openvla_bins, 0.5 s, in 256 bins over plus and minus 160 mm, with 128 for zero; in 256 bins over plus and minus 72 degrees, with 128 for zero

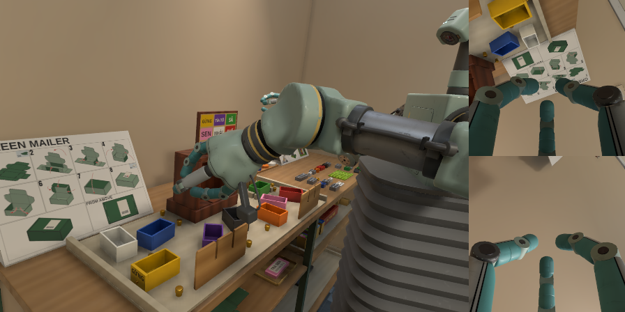R 126 -213 1183, -98 7 -16, 1 -89 -46, 24, tips 0 -20 146, 17 10 147, -17 10 147. L -79 47 496, -72 41 56, -51 24 -83, 23, tips 0 20 147, 17 -10 146, -17 -10 146. Base. Camera 456, 9 -97 -24

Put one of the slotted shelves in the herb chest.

142 209 157 152 131 72 44 128 128 128 128 128 128 128 128 128 149 152 134 126 133 109 42 128 128 128 128 128 128 128 128 128 128 128 128
